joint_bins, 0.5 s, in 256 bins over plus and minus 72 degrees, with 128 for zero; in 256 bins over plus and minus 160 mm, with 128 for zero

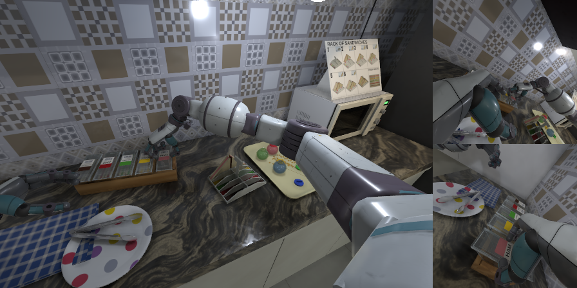R joints 89 44 -67 80 98 -66 -40, 807 -199 101, -3 1 -100, 38 93 0, 29, tips 25 24 134, 26 91 135, 9 56 79. L joints 41 37 -11 113 90 -58 42, 654 105 229, -19 -93 -30, -98 20 0, 82, tips 21 -6 153, 29 -109 155, 6 -109 154. Torso joints 500. Base. Head -34 35. Camera 175 -50 596, 68 -46 -57, -56 -83 0

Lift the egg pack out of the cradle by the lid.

133 125 130 126 127 123 132 67 128 128 128 127 129 129 128 127 134 128 128 128 128 128 128 128 177 128 128 128 128 128 128 128 128 128 128 128 128 128 128 128
